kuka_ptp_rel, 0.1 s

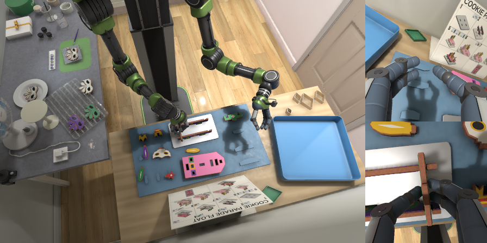R joints -27 5 104 28 -80 115, 495 27 68, 23 -4 -97, -1 -100 4, 6, tips 0 -13 145, 12 10 147, -12 11 146. L joints 40 12 98 80 -89 58, 621 410 215, 84 -15 -52, 6 -93 36, 20, tips 0 19 145, 12 -18 147, -12 -18 147. Torso joints 703. Base. Camera 904 -37 1172, -38 8 -92, 23 97 -1

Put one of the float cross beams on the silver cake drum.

R: PTP_REL {A1 0.00, A2 0.01, A3 -0.07, A4 0.01, A5 0.05, A6 -0.03}
R: GRIP(0.0)
L: GRIP(20.3)
